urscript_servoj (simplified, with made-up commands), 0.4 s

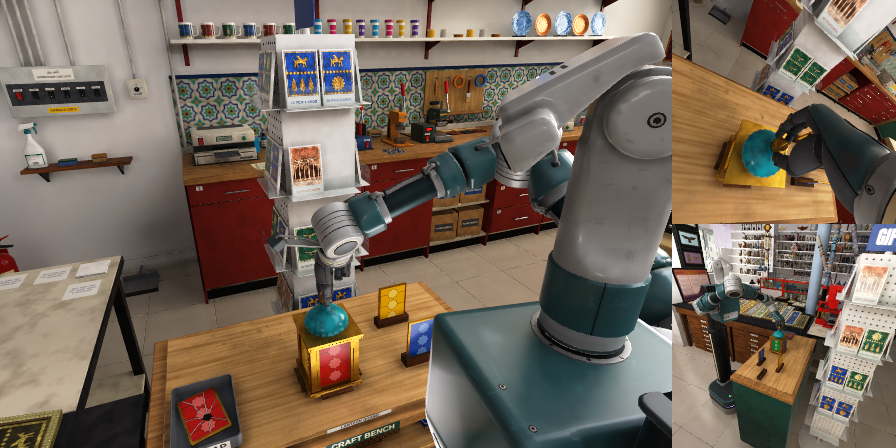R joints 122 -4 -111 98 82 -73 108, 482 180 1023, 0 1 -100, 100 -8 0, 19, tips 15 29 124, 25 64 125, 5 62 125, -10 43 56, -22 42 50. Torso joints 669. Base. Camera -198 266 1482, 91 -15 -40, -17 -99 -2
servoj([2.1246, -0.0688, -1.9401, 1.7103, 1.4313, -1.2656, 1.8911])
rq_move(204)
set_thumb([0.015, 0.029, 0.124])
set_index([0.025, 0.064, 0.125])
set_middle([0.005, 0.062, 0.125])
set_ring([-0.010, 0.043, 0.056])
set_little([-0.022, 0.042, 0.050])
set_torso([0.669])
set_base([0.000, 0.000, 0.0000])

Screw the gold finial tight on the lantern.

servoj([1.8578, -0.2690, -1.7313, 1.2867, 1.5069, -1.9442, 2.4602])
rq_move(243)
set_thumb([0.018, 0.047, 0.118])
set_index([0.022, 0.052, 0.122])
set_middle([0.006, 0.054, 0.121])
set_base([0.000, 0.000, 0.0005])
